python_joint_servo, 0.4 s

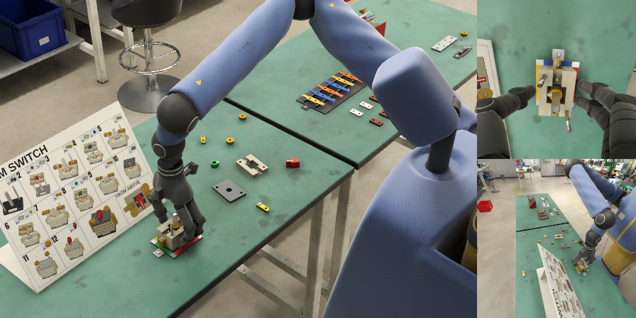R joints 116 1 -107 106 -68 20 11, 602 197 49, 0 -1 -100, -100 -7 0, 68, tips 0 -46 174, 15 44 175, -15 44 175. Torso joints 558. Base. Camera -404 939 1236, 57 -54 -62, -69 -72 0
arm.servo_j([2.018, 0.019, -1.865, 1.858, -1.184, 0.346, 0.200])
arm.gripper.move(0.068)
arm.move_thumb(0.000, -0.046, 0.174)
arm.move_index(0.015, 0.044, 0.175)
arm.move_middle(-0.015, 0.044, 0.175)
torso.move(0.558)
base.move(0.000, 0.000, 0.000)

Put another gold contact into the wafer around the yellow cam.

arm.servo_j([2.033, 0.022, -1.852, 1.857, -1.194, 0.364, 0.197])
